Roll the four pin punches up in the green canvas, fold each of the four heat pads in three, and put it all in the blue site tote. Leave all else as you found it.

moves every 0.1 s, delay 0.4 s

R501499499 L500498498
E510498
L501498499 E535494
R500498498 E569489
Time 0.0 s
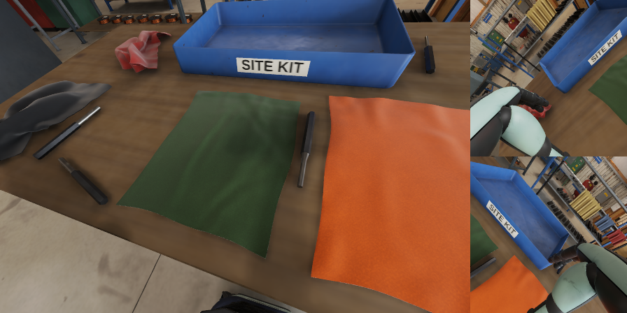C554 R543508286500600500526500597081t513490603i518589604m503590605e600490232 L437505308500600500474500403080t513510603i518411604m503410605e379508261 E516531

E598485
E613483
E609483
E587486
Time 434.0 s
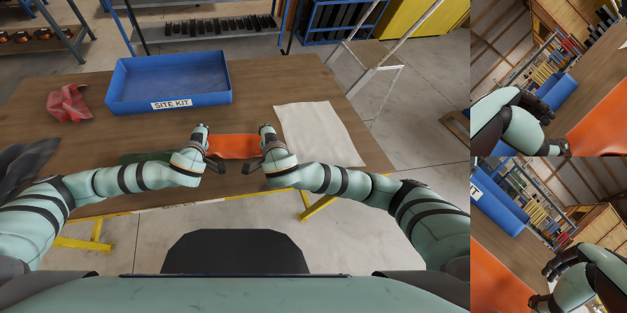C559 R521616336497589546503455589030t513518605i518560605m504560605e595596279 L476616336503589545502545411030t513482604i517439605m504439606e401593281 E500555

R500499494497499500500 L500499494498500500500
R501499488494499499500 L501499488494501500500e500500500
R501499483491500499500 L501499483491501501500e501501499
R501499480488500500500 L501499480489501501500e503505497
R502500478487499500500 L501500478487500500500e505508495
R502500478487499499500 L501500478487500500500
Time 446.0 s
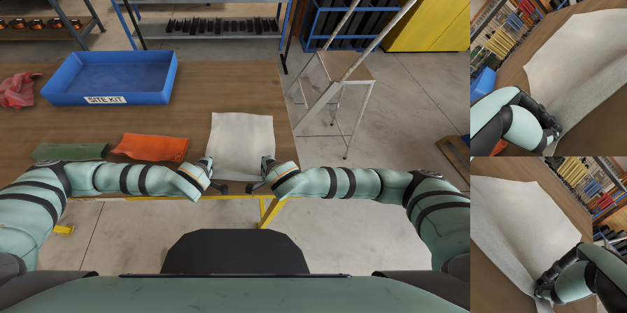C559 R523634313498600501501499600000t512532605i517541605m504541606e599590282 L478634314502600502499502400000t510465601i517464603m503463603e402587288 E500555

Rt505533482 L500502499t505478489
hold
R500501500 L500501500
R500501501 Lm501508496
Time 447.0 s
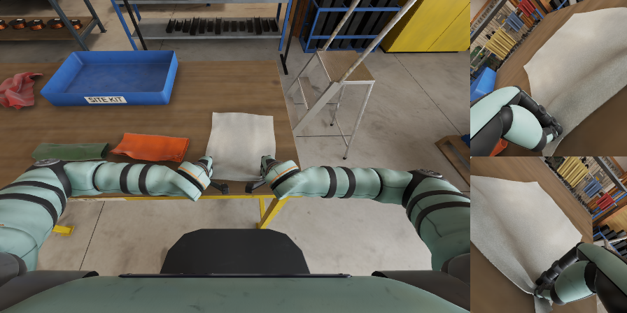C559 R523634314498600501501499600000t512532605i518540605m504540605e599590282 L478634315502600502499502400000t511464602i517466603m504464603e402587288 E500555

R501501502 L500501503
R501501502
hold
hold
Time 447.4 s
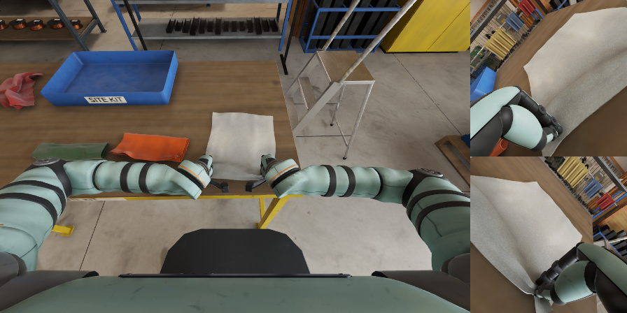C559 R523634315498600501500499600000t512532605i518540605m504540605e599590283 L478634316502600502499502400000t511464602i517466603m504464603e402586289 E500555

R500502500
L500502500
hold
R501501500 L500501500
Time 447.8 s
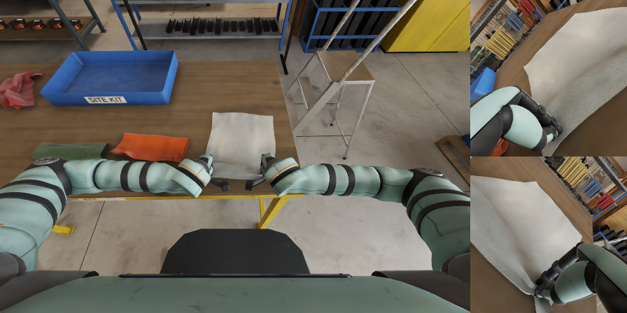C559 R523634316498600501500499600000t512532605i518540605m504540605e599589283 L478634316502600502499502400000t511464602i517466603m504464603e402586289 E500555

hold
R500501499
R500501499
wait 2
R500499500499500500500 L499499501499500500500
R500497501498500500500 L499497502498500500500
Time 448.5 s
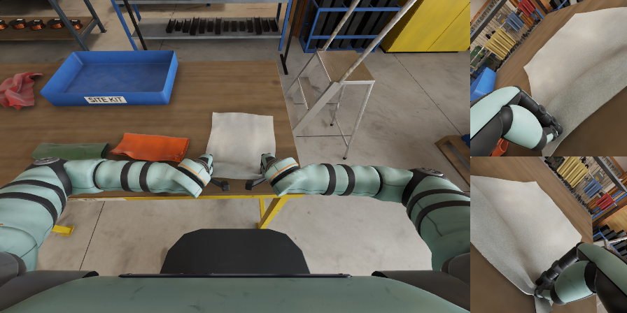C559 R523634316498600501500499600000t512532605i518540605m504540605e599589283 L478634316502600502499502400000t511464602i517465603m504464603e402586289 E500555

R500495502497500500500 L500495502497500500500
R500492502497500501500 L500492502497500499500
R500492501498500501500 L500492501497500499500
R500495499499500500500
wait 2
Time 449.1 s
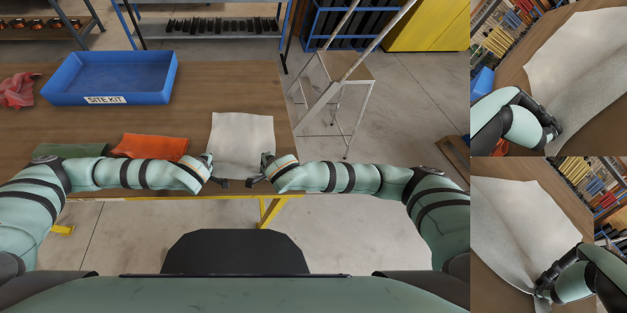C559 R523633316498600498501502600000t512532605i518540605m504540605e598588283 L478634317502600499499499400000t511463602i517465603m504464604e402585289 E500555

Lt505479489i498511493m500504496
Lt503487494i500506497m499501498
Lt502491495i500503498m499499499
Lt501501498i502495501m498494501
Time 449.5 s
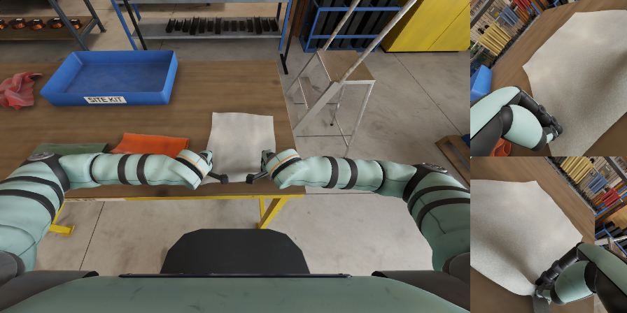C559 R523631316497600496501504600000t512532605i518540605m504540605e599587284 L478632317503600496499496400000t511463602i517465603m504464604e402584290 E500555

L501498498t502516502i504483504m499482503
L501498497501501500500t500526503i504471504m499475503
L501498497t500524503i503478503m500482502
L501498498501500501500t500514501i501484500m501487499
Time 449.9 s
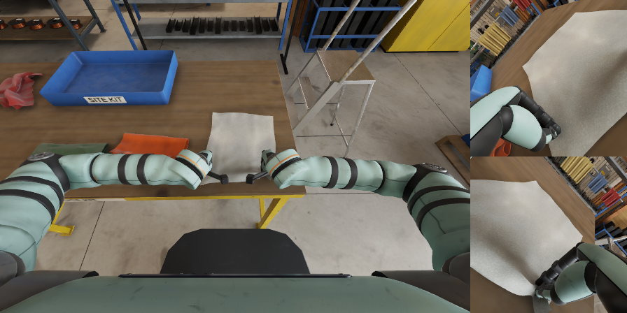C559 R523631316497600496501504600000t512532605i518540605m504540605e599587284 L478632317503600496499496400000t509463601i516464603m503460604e402584290 E500555

L501498498501500501500t501505500i498494499m501495499
L501498497501501501500
L501498497i498499499
L501498497501500500500
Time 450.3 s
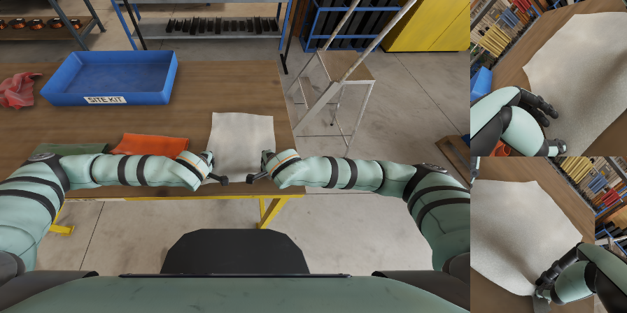C559 R523631316497600496501504600000t512532605i518540605m504540605e599587284 L478632316502600497498498400033t510485604i521439607m502438607e402584290 E500555

L501498497502500500500t501499500m500500499
L501498498502501501500
L501497498t501499501i499501500m501501500
L501498498t501499501m501501500
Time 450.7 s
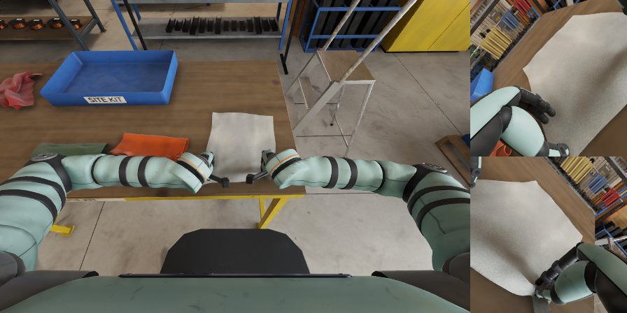C559 R523631316497600496501504600000t512532605i518540605m504540605e599587284 L479631316501600499498499400040t511487604i519435606m503435606e402584290 E500555

L501498498501500500500
L501498498
hold
hold
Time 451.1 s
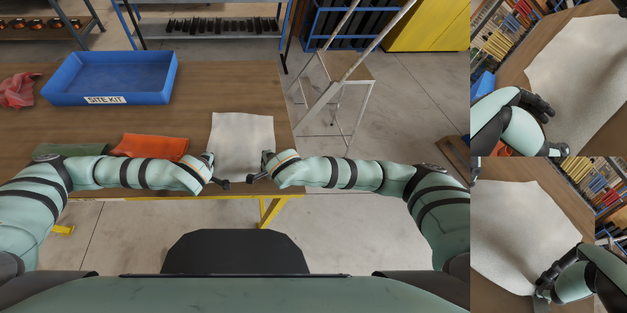C559 R523631316497600496501504600000t512532605i518540605m504540605e599587284 L479631315500600501497501400039t512487604i518435606m503435606e403585290 E500555

hold
L500500499500500501500
L500501499
L500502499
L500503499
L500503499500501501500
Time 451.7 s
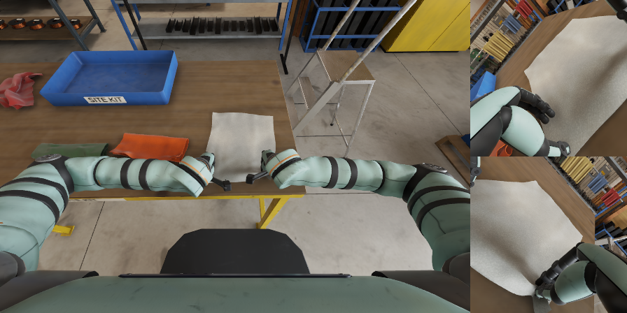C559 R523631316497600496501504600000t512532605i518540605m504540605e599587284 L479631315500600501497501400037t512486605i518436606m504436605e403586290 E500555

L500502498
L500501499
L500501499
hold
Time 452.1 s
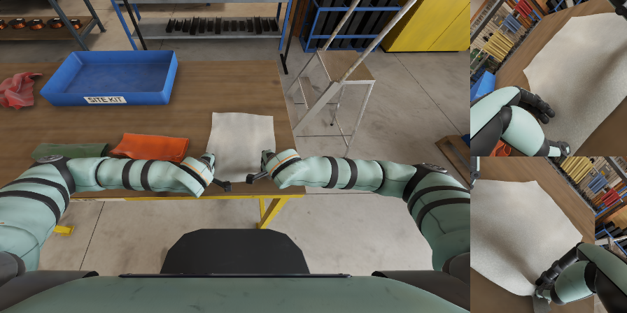C559 R523631316497600496501504600000t512532605i518540605m504540605e599587284 L479632315500600501497501400037t512486605i518436606m504436605e404586289 E500555

hold
hold
L500499499
L499500499
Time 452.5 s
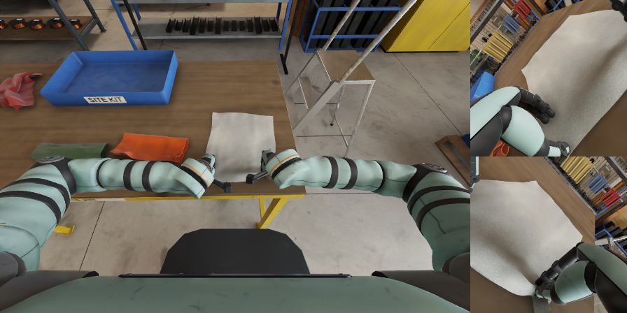C559 R523631316497600496501504600000t512532605i518540605m504540605e599587284 L479633315499600501496501400037t512486605i518436606m504436605e404587289 E500555

L499501499
L500502499
L500502499
hold
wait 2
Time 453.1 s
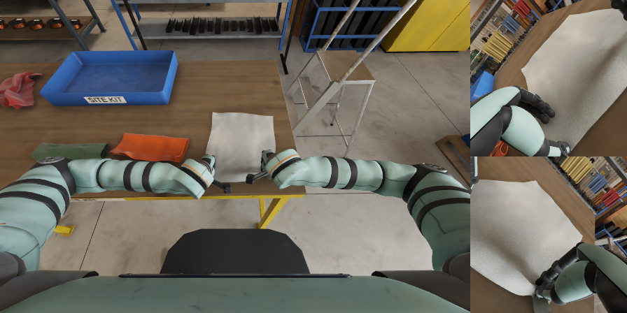C559 R523631316497600496501504600000t512532605i518540605m504540605e599587284 L479634315499600501496501400037t513486605i518436606m504436605e404587289 E500555

L500502499501500501500i500500499m500499500
L500501499
hold
hold
hold
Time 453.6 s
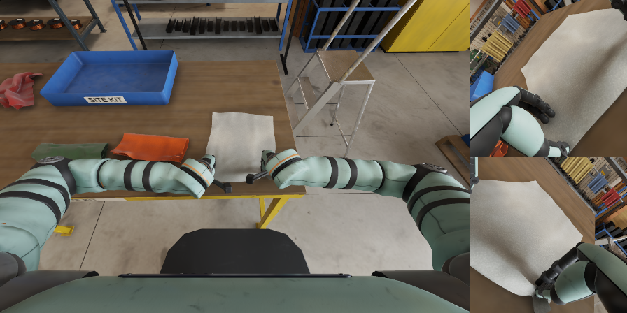C559 R523631317497600496501504600000t512532605i518540605m504540605e599587284 L479634315499600501496501400037t512486605i518436606m504436605e404587289 E500555

Lt501501500
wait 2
Lt501495500i500504501m500505500
L499502499
Lt500495500i500504500m500505500
Li500506500m500505500
L500501500t500495500i500506500m500505500
Li500505500m500505500
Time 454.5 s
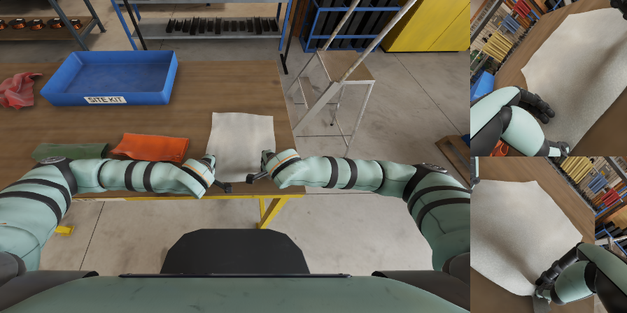C559 R523631316497600496501504600000t512532605i518540605m504540605e599587284 L479634315498600501496501400036t512486604i518437605m504437605e404587289 E500555

Lt500495500i500506500m500505500
Lt500494500i500507500m500505500
Lm500506500
Lt501493500i500508500m500506500
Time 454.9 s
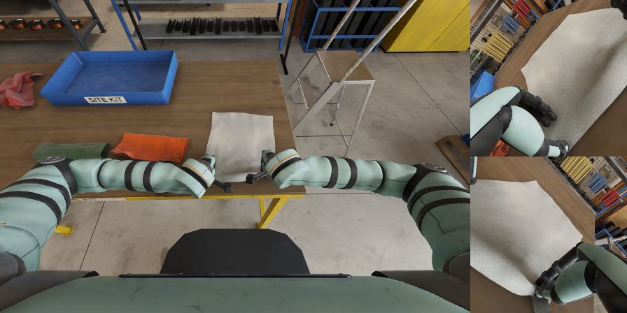C559 R523631317497600496501504600000t512532605i518540605m504540605e599587284 L479634315498600501496501400028t512484605i518443606m504443605e404587289 E500555

Lt501498499i500509499m500506499
Li500506499m500506500
Li500503498m500506499
Lm500505500
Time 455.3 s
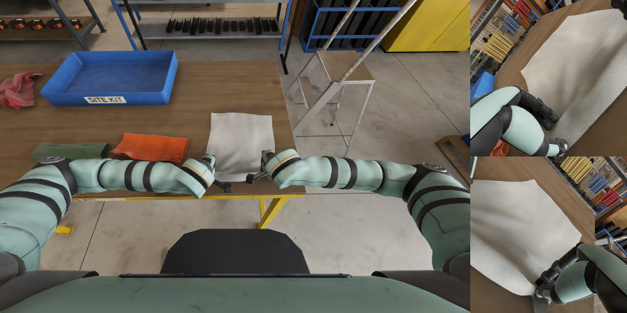C559 R523631317497600496501504600000t512532605i518540605m504540605e599587284 L479634315498600502496502400021t512482605i518447606m504449606e404587289 E500555

Lt500498500m500505500
Lm500505500
Lm500505500
Lt501488498i499507498m500503498
